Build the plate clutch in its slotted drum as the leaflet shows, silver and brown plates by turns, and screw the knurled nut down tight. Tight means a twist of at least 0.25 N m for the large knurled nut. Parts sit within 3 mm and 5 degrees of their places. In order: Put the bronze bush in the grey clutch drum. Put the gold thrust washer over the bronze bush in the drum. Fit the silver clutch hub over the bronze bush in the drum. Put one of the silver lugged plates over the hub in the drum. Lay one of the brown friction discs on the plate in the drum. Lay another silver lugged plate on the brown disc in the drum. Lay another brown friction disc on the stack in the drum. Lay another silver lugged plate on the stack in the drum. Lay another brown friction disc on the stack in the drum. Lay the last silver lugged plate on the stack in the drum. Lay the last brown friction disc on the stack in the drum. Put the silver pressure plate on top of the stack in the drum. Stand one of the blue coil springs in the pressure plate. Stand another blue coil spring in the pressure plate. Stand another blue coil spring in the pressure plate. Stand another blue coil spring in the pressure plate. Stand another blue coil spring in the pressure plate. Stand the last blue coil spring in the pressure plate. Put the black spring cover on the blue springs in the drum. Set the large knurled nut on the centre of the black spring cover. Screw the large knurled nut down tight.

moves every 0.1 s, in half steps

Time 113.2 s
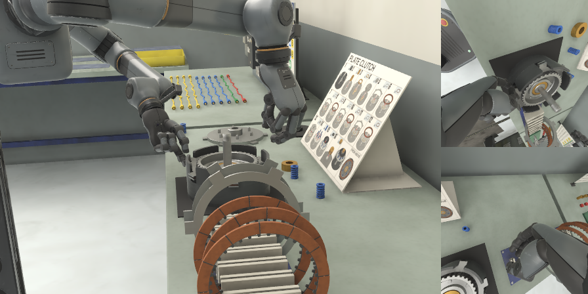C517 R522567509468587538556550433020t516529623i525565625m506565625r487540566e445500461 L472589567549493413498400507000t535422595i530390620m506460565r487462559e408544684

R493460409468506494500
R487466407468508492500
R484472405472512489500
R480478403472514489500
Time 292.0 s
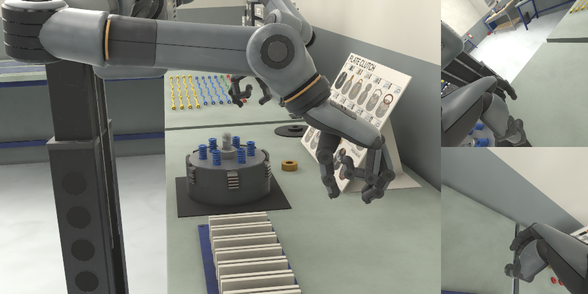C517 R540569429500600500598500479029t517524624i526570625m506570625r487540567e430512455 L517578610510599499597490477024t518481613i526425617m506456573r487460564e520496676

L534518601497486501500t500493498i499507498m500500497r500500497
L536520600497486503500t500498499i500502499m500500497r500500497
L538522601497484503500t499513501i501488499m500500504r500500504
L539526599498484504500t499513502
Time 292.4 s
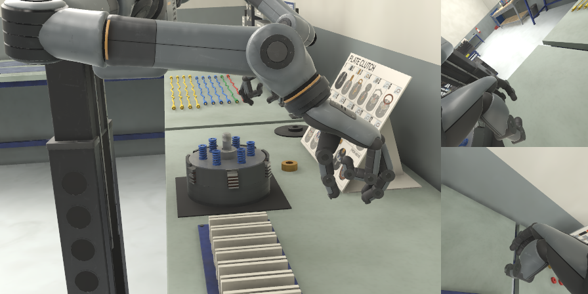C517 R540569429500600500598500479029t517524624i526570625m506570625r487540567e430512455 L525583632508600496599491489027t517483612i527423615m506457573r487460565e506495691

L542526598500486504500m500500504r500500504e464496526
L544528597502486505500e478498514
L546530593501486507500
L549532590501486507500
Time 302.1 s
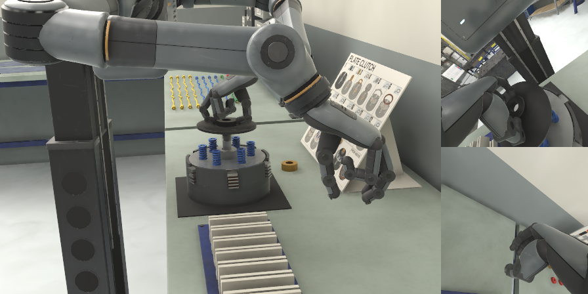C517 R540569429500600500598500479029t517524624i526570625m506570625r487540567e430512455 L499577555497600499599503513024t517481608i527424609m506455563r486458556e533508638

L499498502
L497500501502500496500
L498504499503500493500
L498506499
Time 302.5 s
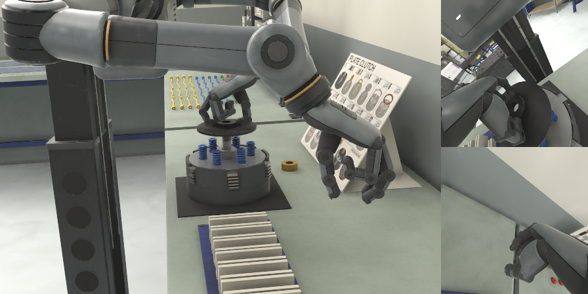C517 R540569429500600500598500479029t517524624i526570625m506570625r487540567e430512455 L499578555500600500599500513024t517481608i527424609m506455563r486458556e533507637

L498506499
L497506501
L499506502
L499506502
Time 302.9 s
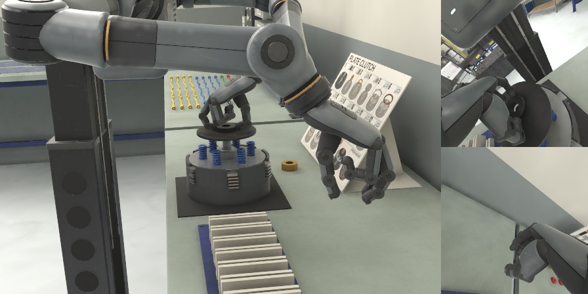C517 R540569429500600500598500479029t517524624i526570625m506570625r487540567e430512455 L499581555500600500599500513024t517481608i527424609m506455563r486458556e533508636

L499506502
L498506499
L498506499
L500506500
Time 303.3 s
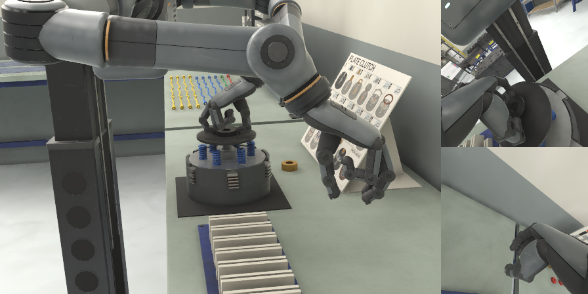C517 R540569429500600500598500479029t517524624i526570625m506570625r487540567e430512455 L498583555500600500599500513024t517481608i527424609m506455563r486458556e533510636

L499506502
L499506502
L498506499
L498508499
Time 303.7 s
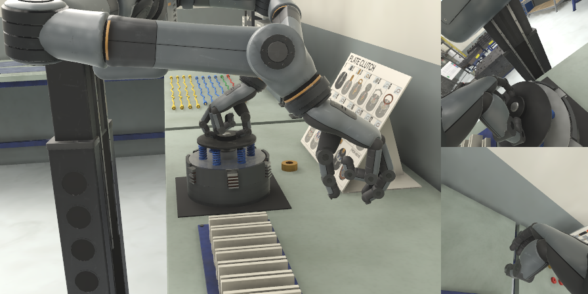C517 R540569429500600500598500479029t517524624i526570625m506570625r487540567e430512455 L498586554500600500599500513024t517481608i527424609m506455563r486458556e533511635

L497508501
L499506502
L499504502
hold
L500496500
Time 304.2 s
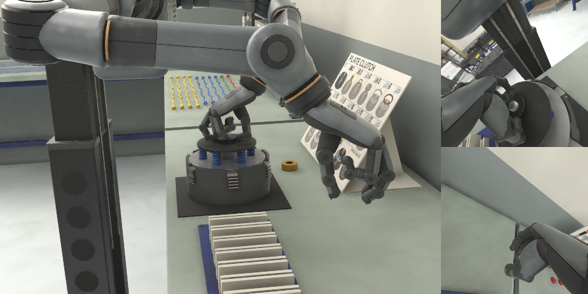C517 R540569429500600500598500479029t517524624i526570625m506570625r487540567e430512455 L498587555500600500599500513024t517481608i527424609m506455563r486458556e533512635

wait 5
Lt504478492i498520492
L499500502t502489497i499510497
Lt500501500i500501500
Li500499500
Lt500501500i500499500
Lt500501500i500498501
Lt500503501i500497503
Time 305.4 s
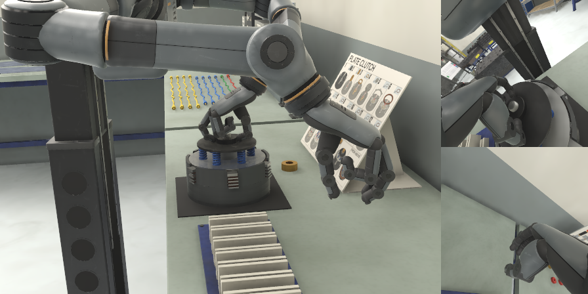C517 R540569429500600500598500479029t517524624i526570625m506570625r487540567e430512455 L498587555500600500599500513028t517483608i527422609m506455563r486458556e533512635

Lt500503502i500496504
Li500496504
Li500496504
Li500495503
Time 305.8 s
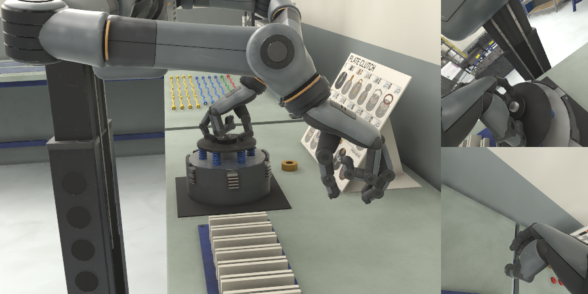C517 R540569429500600500598500479029t517524624i526570625m506570625r487540567e430512455 L498587555500600500599500513031t517486610i527422612m506455563r486458556e533512635

L500494500
L500478500i500494503
L498464499t500501500i500498500m500500501r500500501
L498460499i500502497m500501505r500501505
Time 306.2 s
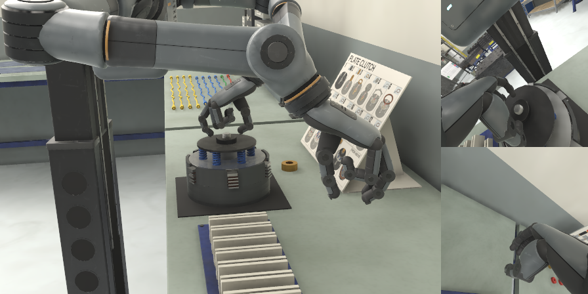C517 R540569429500600500598500479029t517524624i526570625m506570625r487540567e430512455 L498581554500600500599500513034t517486610i527417614m506455564r487458557e533509636

L500472500i500503497m500500506r500503506
Lt501501500i500502498m500500506r500502507
Lm500500506r500501505
L500500500m500501505
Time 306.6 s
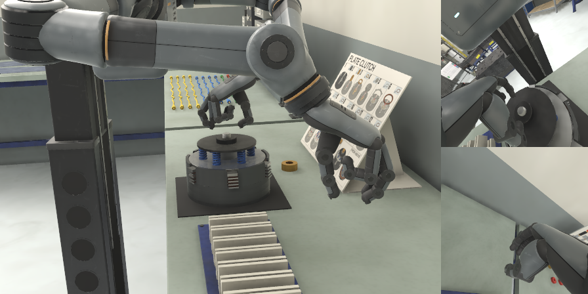C517 R540569429500600500598500479029t517524624i526570625m506570625r487540567e430512455 L498579555500600500599500513033t517487610i527420612m506456571r487460565e533507636

Lm500500503r500500502
Lt500501501i500499502m500500502
Lt500505507i500493509m500498514
Lt499514512i501483512m500488534
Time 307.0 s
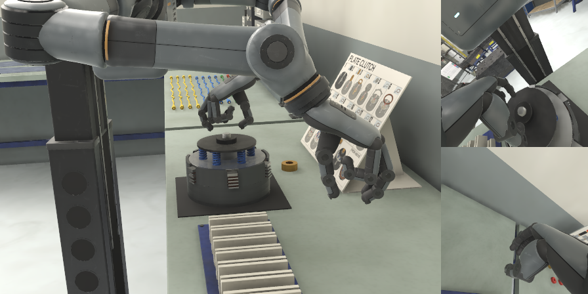C517 R540569429500600500598500479029t517524624i526570625m506570625r487540567e430512455 L498579555500600500599500513040t517491615i527414619m506456584r487460566e533507636

Lt500519510i502479508m500458545
Lt500519504i501488503m500445533
Lm500453514
Li500497499m500474501
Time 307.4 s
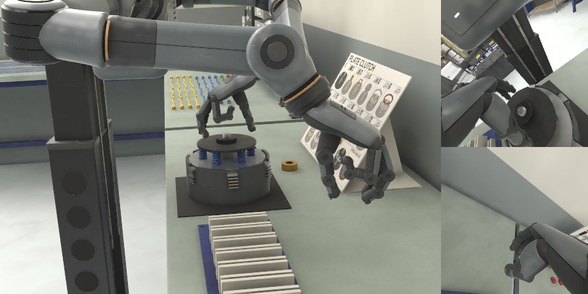C517 R540569429500600500598500479029t517524624i526570625m506570625r487540567e430512455 L498579554500600500599500513096t517512622i529397624m506399626r487460567e533507636

hold
hold
Li500499500
hold
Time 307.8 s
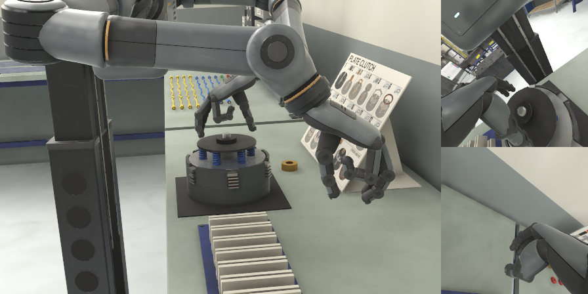C517 R540569429500600500598500479029t517524624i526570625m506570625r487540567e430512455 L498579554500600500599500513096t517513622i529393623m506393624r487460567e533507636

hold
hold
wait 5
L515482516499490502500t500489501i500505501m500506500
L532466532501482503500t500484501i499510501m500511500
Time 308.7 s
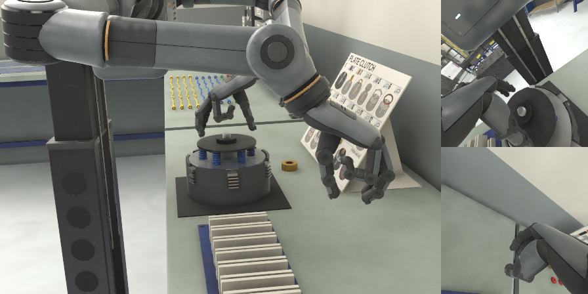C517 R540569429500600500598500479029t517524624i526570625m506570625r487540567e430512455 L499578555500600500599500513096t517512622i529394623m506393624r487460567e533507638

L548466548502474505500t500484501i499513501m500513500
L561476560502468505500t500487500i499513500m500512500
L562486561502464505500t500494500i499512500m500512500
L560494558502464505500t500494500i499510500m500512500
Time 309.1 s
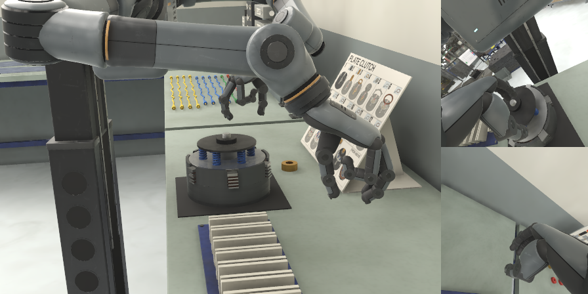C517 R540569429500600500598500479029t517524624i526570625m506570625r487540567e430512455 L512572567496600501593503538063t517492623i527413625m506411624r487460567e530503656

L556504556503466503500t500496500i500505500m500505500
L553516552504466502500t500499500i500501500m500500501
L548528548502464501500t500492500i500504500m500503500r500499499
L545538547503464499500t500499500i500502500m500503500r500499500
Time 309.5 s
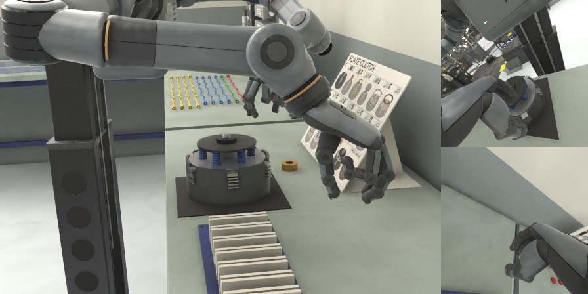C517 R540569429500600500598500479029t517524624i526570625m506570625r487540567e430512455 L523575579494600501579504561054t517488623i527418625m506417625r487460566e524504670

L540548542503466497500t500493500i500504500m500504499
L538554537502466496500t500502500i500499500m500501500r500500501
L537558534500466496500m500499500
L535562533500466496500m500499500
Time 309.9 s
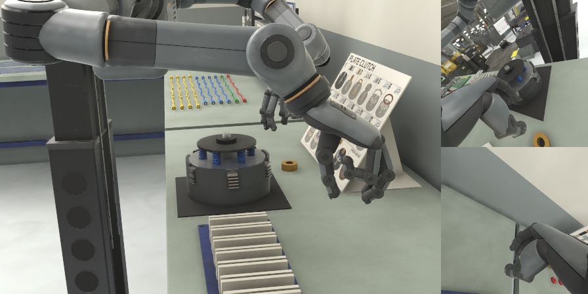C517 R540569429500600500598500479029t517524624i526570625m506570625r487540567e430512455 L531584586495600501563502578048t517485623i527420625m506420624r487459567e519507678

L534570531501464494500
L530574527501466494500
L520566518500476496500
L511552509500486496500
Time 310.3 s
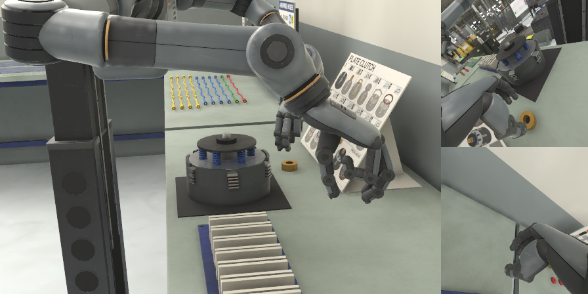C517 R540569429500600500598500479029t517524624i526570625m506570625r487540567e430512455 L539601593499600500540500592051t517487623i527419625m506419624r487459567e515514681

L505530504
hold
hold
hold
hold
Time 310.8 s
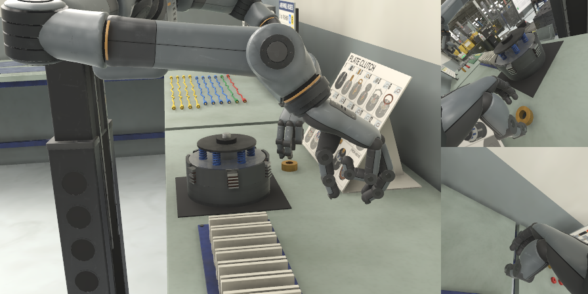C517 R540569429500600500598500479029t517524624i526570625m506570625r487540567e430512455 L539605593500600500538500593051t517487623i527419625m506419624r487459567e515515681

hold
hold
L501518498
L503538499498500499500
L500540500
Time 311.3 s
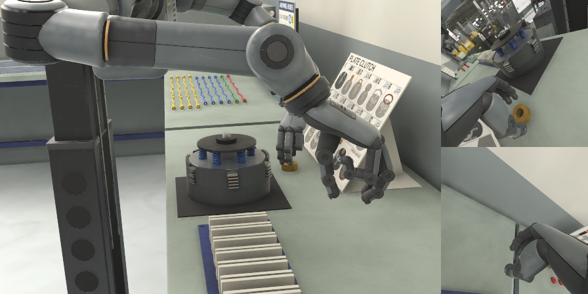C517 R540569429500600500598500479029t517524624i526570625m506570625r487540567e430512455 L540609593500600500538500593051t517487623i527419625m506419624r487459567e515518680

L502530501
L500518500
hold
hold
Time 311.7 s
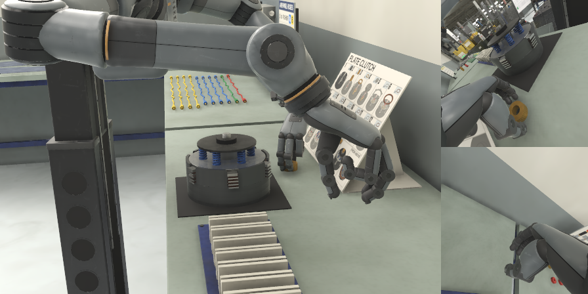C517 R540569429500600500598500479029t517524624i526570625m506570625r487540567e430512455 L540614593500600499538500593051t517487623i527419625m506419624r487459567e515521679

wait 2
Lt500494500i499506500m500505500
Lt500488500i499511500m500511500
Lt500488500i499512500m500512500
Lt499500500i500501500m500501500
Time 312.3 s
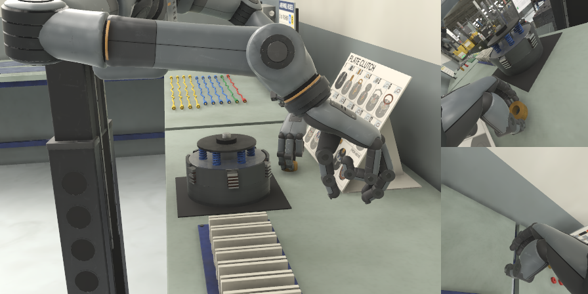C517 R540569429500600500598500479029t517524624i526570625m506570625r487540567e430512455 L540614593501600500538500593037t517480624i526426625m506427625r487459567e515521679

Lt500494499i500503499m500500499r500500499
Lt501486497i500506498m500503498r500500497
Lt502481496i499509498m500507498
Lt502483496r500500497
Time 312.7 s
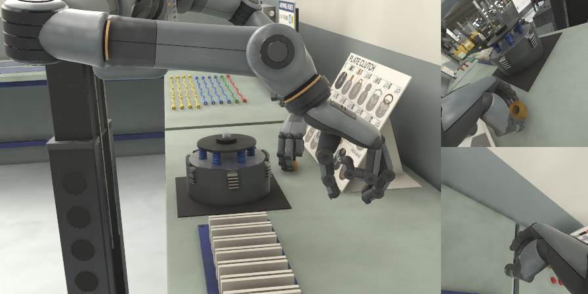C517 R540569429500600500598500479029t517524624i526570625m506570625r487540567e430512455 L540614593501600500538500593035t516478623i526427625m506427624r487459564e515521679

Lt502481496i499512498m500509498r500500497
Lr500500497
Lr500500497
Lr500500497
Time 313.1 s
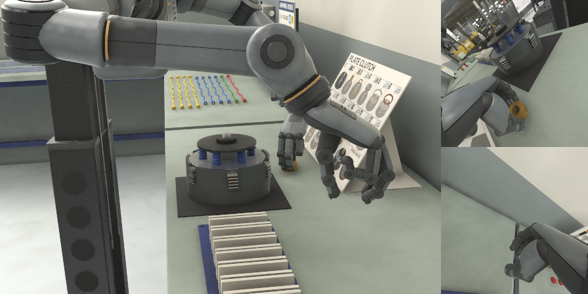C517 R540569429500600500598500479029t517524624i526570625m506570625r487540567e430512455 L540614593500600500538500593034t516478623i526427625m506428624r487459561e515521679

hold
L500488500r500499498
L500466500
L493442492501504498500
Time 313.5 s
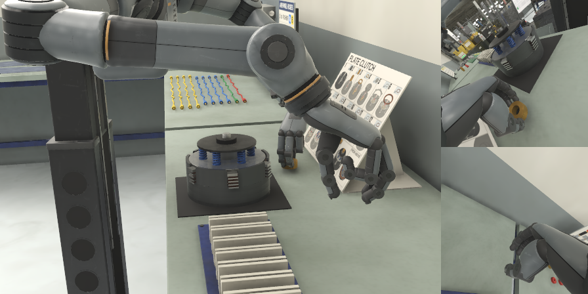C517 R540569429500600500598500479029t517524624i526570625m506570625r487540567e430512455 L540610593500600499538500593034t516478623i526427625m506428624r487459558e515519680

L479428478500512496500t503481496r500499499
L464424462499518493500
L458426452500522491500
L456426447501524494500
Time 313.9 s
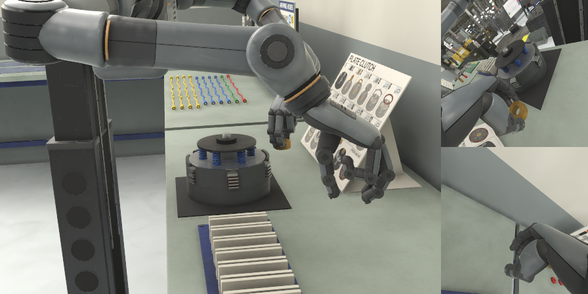C517 R540569429500600500598500479029t517524624i526570625m506570625r487540567e430512455 L533595586506600499549498587034t517478624i526427625m506428624r486458557e517509680

L458426446502526496500
L457432445503528497500e532460458
L449440442503530499500
L439450442503530503500
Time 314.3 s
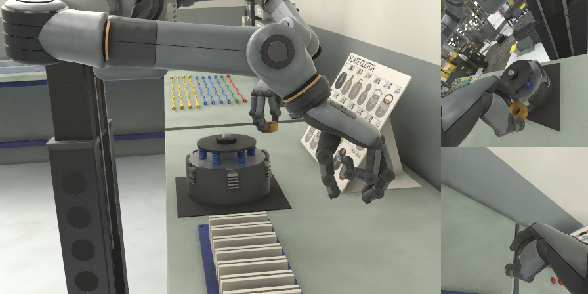C517 R540569429500600500598500479029t517524624i526570625m506570625r487540567e430512455 L525582576509600499564495577034t517478624i526427625m506428624r486458557e524501671

L430460442502528505500
L424470444501528507500
L424478446500526509500
L431492454500522509500
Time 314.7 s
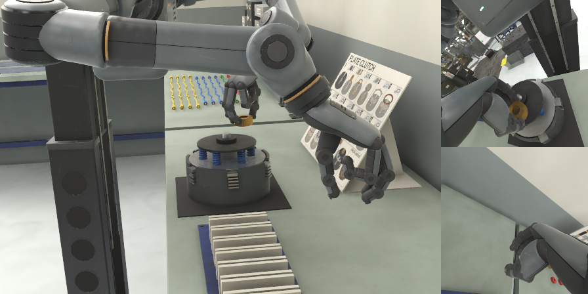C517 R540569429500600500598500479029t517524624i526570625m506570625r487540567e430512455 L509574563504600500579497561034t517478624i526427625m506428624r486458557e530501657

L448506465501516507500
L468510479500510504500
hold
hold
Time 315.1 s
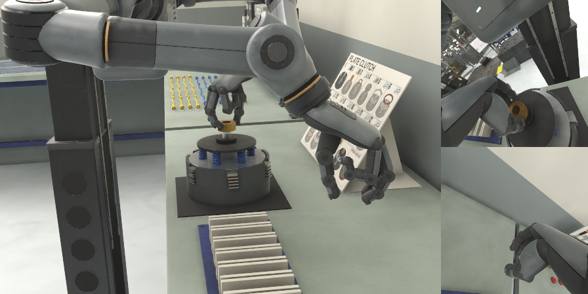C517 R540569429500600500598500479029t517524624i526570625m506570625r487540567e430512455 L499575556500600500585500552034t517478624i526427625m506428624r486458557e532503649

hold
L500500500
hold
hold
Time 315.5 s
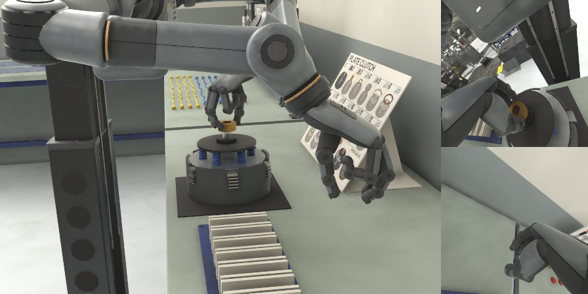C517 R540569429500600500598500479029t517524624i526570625m506570625r487540567e430512455 L499575556500600500585500552034t517478624i526427625m506428624r486458557e532503649

hold
L499498502
L497500501
L497504501501500498500
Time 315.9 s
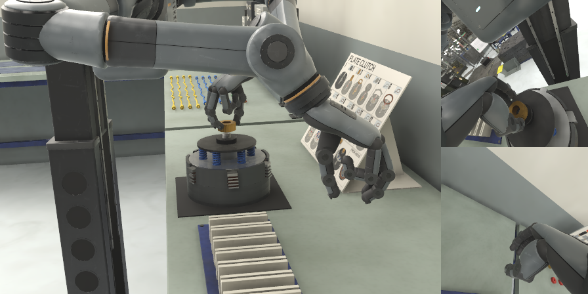C517 R540569429500600500598500479029t517524624i526570625m506570625r487540567e430512455 L499575556500600500585500553034t517478624i526427625m506428624r486458557e532503649

L496508500
L498510499
L500510500
L500510500
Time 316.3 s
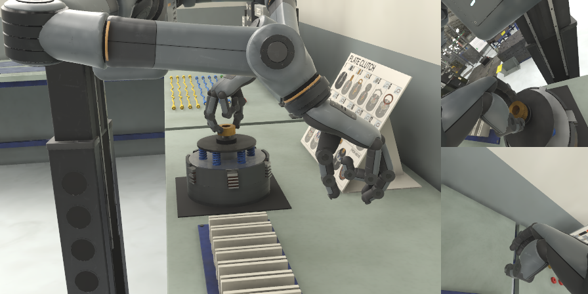C517 R540569429500600500598500479029t517524624i526570625m506570625r487540567e430512455 L499577556501600500585499553034t517478624i526427625m506428624r486458557e532504648

L500508500
hold
L500498500
hold
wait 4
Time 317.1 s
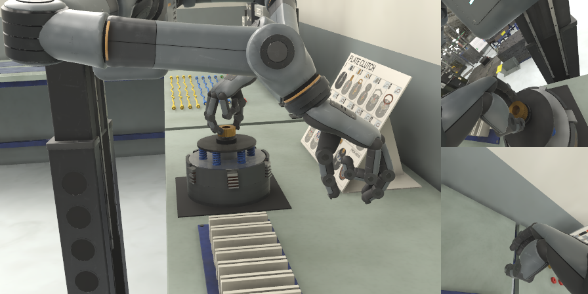C517 R540569429500600500598500479029t517524624i526570625m506570625r487540567e430512455 L499578556501600500585499552034t517479624i526427625m506428624r486458557e532504648

L499500502501538498500
L500500500501578498500
L502500501502592501500
L502500501502592501500
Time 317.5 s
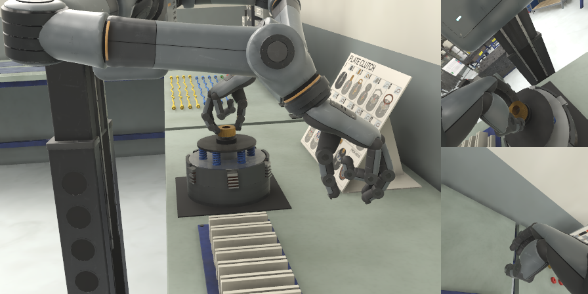C517 R540569429500600500598500479029t517524624i526570625m506570625r487540567e429512455 L499578556501600500598499518034t517478624i526427625m506428624r486458557e533507637

L502500501501592498500
L502500501501586498500
L504500502501554498500
hold
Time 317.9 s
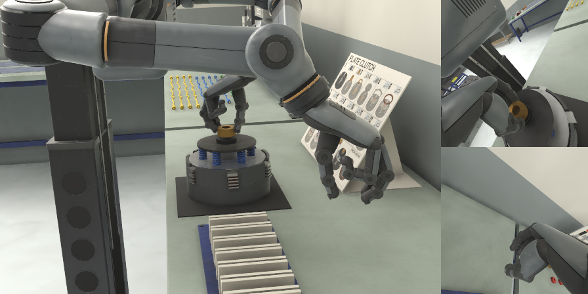C517 R540569429500600500598500479029t517524624i526570625m506570625r487540567e429512455 L498578556501600500589499455034t517478624i526427625m506428624r486458557e533506622

hold
hold
L501500503500500500500
hold
